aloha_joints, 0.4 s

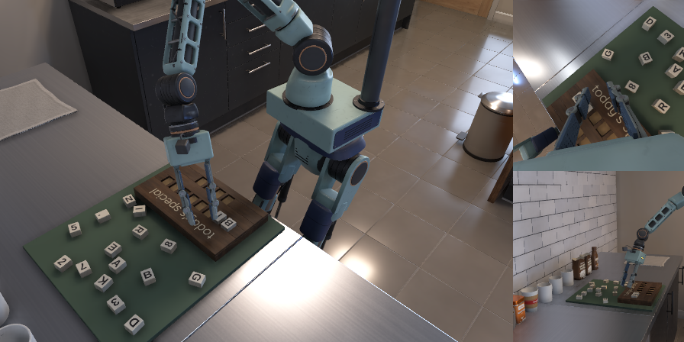R joints 44 43 57 117 -17 26 -55, 501 142 101, 16 47 -87, 95 -32 0, 40. Torso joints 397. Base. Camera 842 745 806, -49 -59 -65, -77 63 1
[0.763, 0.755, 0.995, 2.044, -0.297, 0.446, -0.966, 0.29, 0.397, 0.000, 0.000, 0.000]

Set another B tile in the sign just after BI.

[0.316, 0.573, 0.572, 2.010, -0.193, 0.184, -0.369, 0.29, 0.396, 0.000, 0.000, 0.000]
